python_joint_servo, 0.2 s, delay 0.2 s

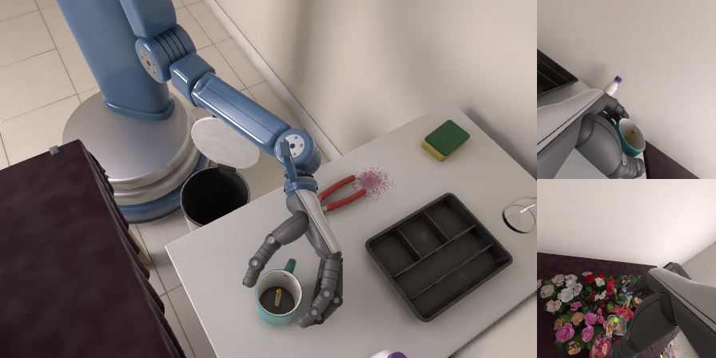R joints 101 15 -98 85 -115 74 -105, 844 70 1156, 0 0 -100, 100 0 0, 136, tips 21 -15 175, 30 148 177, 6 149 178, -18 150 173, -40 147 146. L joints 7 10 59 86 65 -47 14, 642 766 879, 90 -35 -25, -36 -93 0, 92, tips 22 -10 177, 30 -123 178, 6 -124 178, -18 -125 172, -39 -128 155. Torso joints 451. Camera 809 774 1547, -50 -11 -86, -25 97 2
right.servo_j([1.755, 0.265, -1.705, 1.483, -2.012, 1.293, -1.831])
right.gripper.move(0.136)
right.move_thumb(0.021, -0.015, 0.175)
right.move_index(0.030, 0.148, 0.177)
right.move_middle(0.006, 0.149, 0.178)
right.move_ring(-0.018, 0.150, 0.173)
right.move_little(-0.040, 0.147, 0.146)
left.servo_j([0.128, 0.169, 1.027, 1.498, 1.134, -0.813, 0.238])
left.gripper.move(0.092)
left.move_thumb(0.022, -0.010, 0.177)
left.move_index(0.030, -0.123, 0.178)
left.move_middle(0.006, -0.124, 0.178)
left.move_ring(-0.018, -0.125, 0.172)
left.move_little(-0.039, -0.128, 0.155)
torso.move(0.451)

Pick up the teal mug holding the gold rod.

left.gripper.move(0.085)
left.move_thumb(0.022, -0.013, 0.177)
left.move_index(0.030, -0.119, 0.178)
left.move_middle(0.006, -0.119, 0.178)
left.move_ring(-0.018, -0.119, 0.172)
left.move_little(-0.039, -0.122, 0.155)
